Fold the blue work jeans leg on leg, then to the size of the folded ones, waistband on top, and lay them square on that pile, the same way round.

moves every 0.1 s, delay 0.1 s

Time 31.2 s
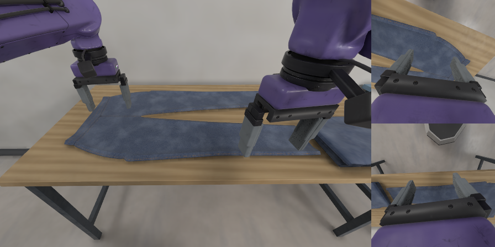C539 R539554297500600500401500485094e610533268 L444562344500600500401500485094e430517262 E491539

hold
E500510
E500535
E500567
E500591
E500596
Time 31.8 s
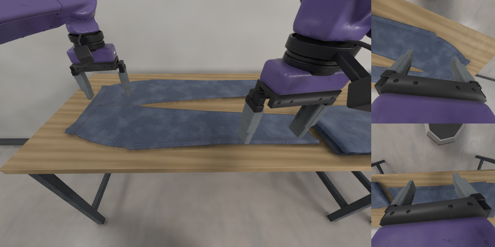C545 R539552298500600500401500485094e610530269 L444560345500600500401500485094e430515263 E491545

E500576
hold
hold
hold
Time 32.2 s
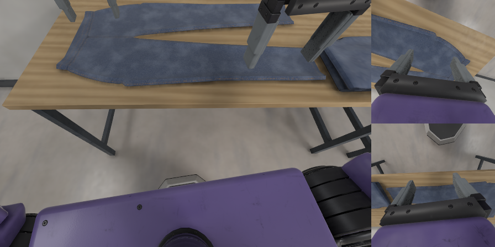C565 R539545303500600500401500485094e610524274 L444554350500600500401500485094e430508268 E491564

hold
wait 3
R500498500 L500498500
R500492500e500492500 L500492500e500492500
R500484500e500484500 L500484500e500484500
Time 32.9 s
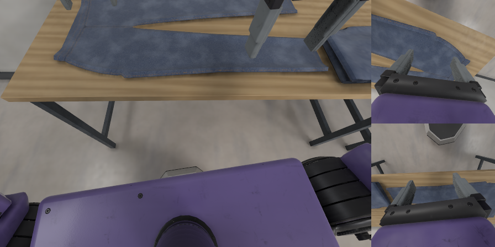C566 R539545303500600500401500485094e610523275 L444553351500600500401500485094e430508268 E491566

R500475500e500475500 L500475500e500476500
R500468499e499471498 L500468499e501474500
R500467499e498470498 L500467500e501473500
R500469500e499471499 L500469500e501473500
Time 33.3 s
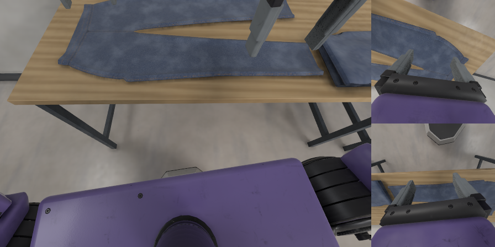C566 R539543303500600500401500485094e609521274 L444552351500600500401500485094e430507268 E491566

R500473500e500472500 L500472500e500473500
R500473501e500473500 L500473500e500473500
R500473500e500473500 L500473500e500473500
R500475500e501474501 L500475500e499472499
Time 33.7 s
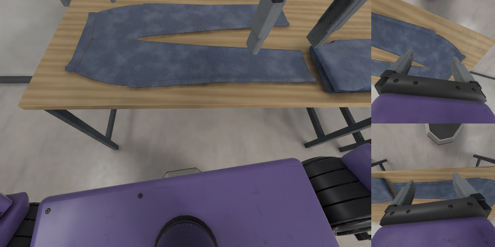C566 R539543303500600500401500485094e609521274 L444552351500600500401500485094e431507268 E491566

R500481499e502478502 L500481500e499474499
R500489500 L500489500e499483499
hold
hold
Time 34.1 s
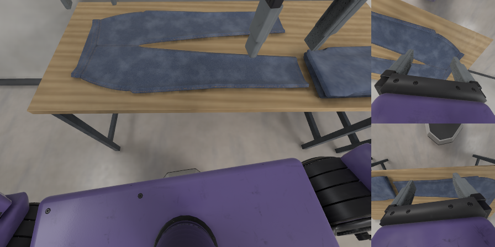C566 R539545303500600500401500485094e610523275 L444553351500600500401500485094e430508268 E491566

hold
hold
hold
L489508500500507500500
L479516501500515500495
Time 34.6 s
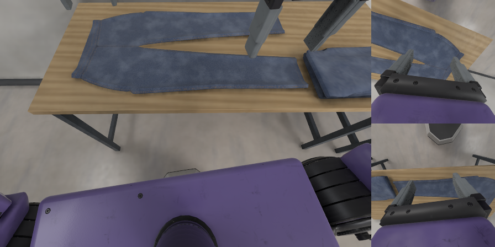C566 R539545303500600500401500485094e610523275 L444553351500600500401500485094e430508268 E491566

L470523502500520500500
L467524502500522500500
L467524502500522500500
L468524501500522500496
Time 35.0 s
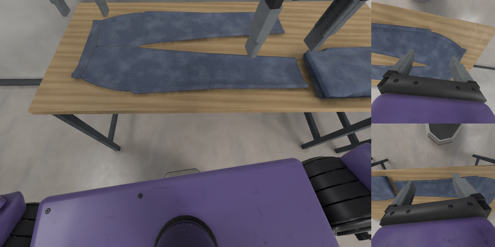C566 R539545303500600500401500485094e610523275 L436560351500600500400500504089e424509268 E491566

L469524501500522500500
L469524502500522500497
L468524502500522500500
L468525502500522500500
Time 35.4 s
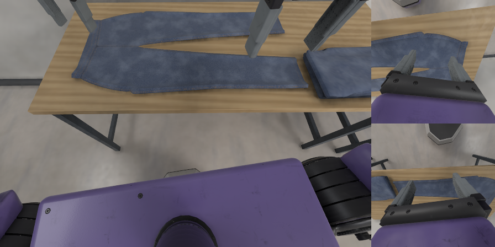C566 R539545303500600500401500485094e610523275 L423569352501600500406501533082e413513269 E491566

L468524502500522501500
L468524502500521501496
L468524502500521501500e475516501
L468524502500521500497
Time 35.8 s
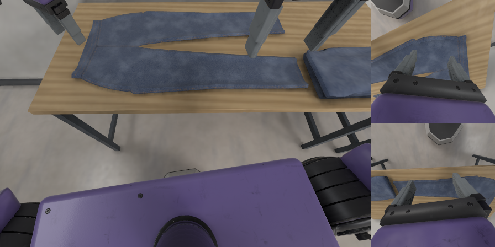C566 R539545303500600500401500485094e610523275 L412577352500600500417500556078e405518269 E491566

L468524502501522500500
L468524502501522500500
L469524501500522500500
L469524501500522500495
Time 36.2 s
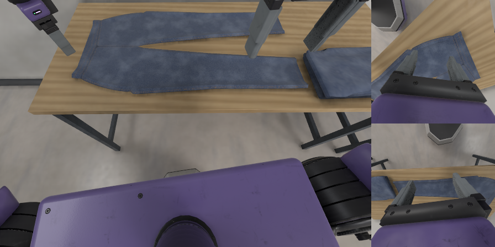C566 R539545303500600500401500485094e610524275 L401586353500600500435500576075e397524270 E491566

L468524502500522501500
L468524502500522501500
L468524502500522500500
L468524501500522500496
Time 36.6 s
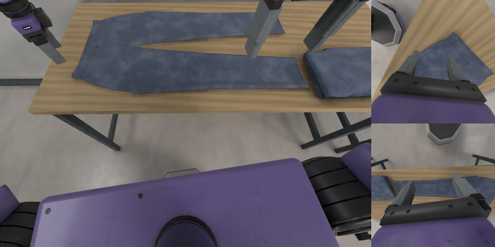C566 R539545303500600500401500485094e610524275 L391594354500600500457500590070e392531271 E491566

L468525502501521500500
L470523502501520501500
L479516501500514500500
hold
